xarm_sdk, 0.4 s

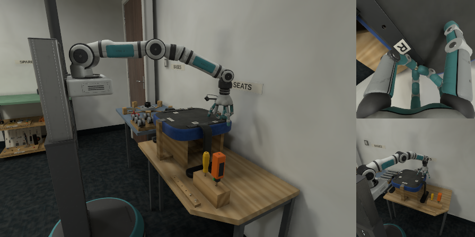R 746 -269 267, 0 3 -100, 100 0 0, 7, tips 0 -11 132, 90 -29 145, 7 10 132, -6 9 132, -89 -29 145. Base. Camera -3 -1123 608, 45 84 -30, 88 -47 1
arm.set_servo_cartesian([746.4, -269.5, 267.1, 180.0, -1.7, 90.0])
arm.set_gripper_position(35)
arm.move_thumb(0.0, -10.8, 132.0)
arm.move_index(89.7, -29.0, 145.2)
arm.move_middle(7.4, 9.6, 132.0)
arm.move_ring(-6.2, 9.0, 132.0)
arm.move_little(-89.2, -29.0, 145.1)
base.move(0.0, 0.0, 0.0)

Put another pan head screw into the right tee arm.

arm.set_servo_cartesian([746.8, -270.2, 262.5, 180.0, -1.7, 90.0])
arm.set_gripper_position(0)
arm.move_thumb(0.0, -6.9, 129.1)
arm.move_index(89.4, -28.9, 145.3)
arm.move_middle(3.4, 4.6, 127.0)
arm.move_ring(-3.2, 8.0, 130.0)
arm.move_little(-89.4, -28.4, 145.5)
base.move(0.0, -0.2, 0.0)
